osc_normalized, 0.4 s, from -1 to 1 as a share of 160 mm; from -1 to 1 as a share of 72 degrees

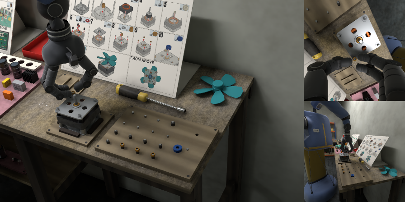R 598 63 63, -1 -1 -100, -93 -37 1, 10, tips 0 -17 159, 15 17 160, -15 15 160. Camera 787 -918 766, 2 79 -62, 99 -9 -7

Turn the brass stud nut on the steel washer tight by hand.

[-0.024, -0.021, 0.001, -0.002, -0.001, 0.519, 1.00, 0.000, 0.031, 0.000, 0.000, -0.026, 0.000, 0.000, -0.032, 0.000]
